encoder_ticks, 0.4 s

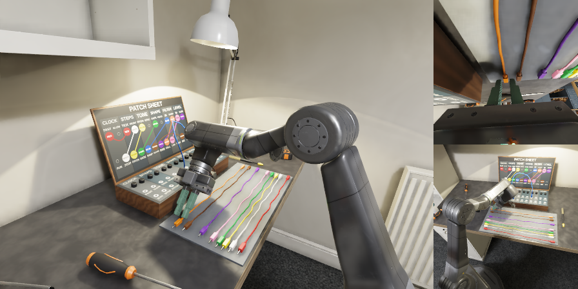R joints -11 40 56 40 97 72, 576 194 775, -32 59 -74, -88 -48 0, 16. Torso joints 135. Camera 66 427 1183, 78 -52 -33, -54 -84 5
1924,2508,2689,2502,3147,2867,16,135

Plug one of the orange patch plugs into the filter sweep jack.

1958,2520,2641,2499,3195,2864,16,135
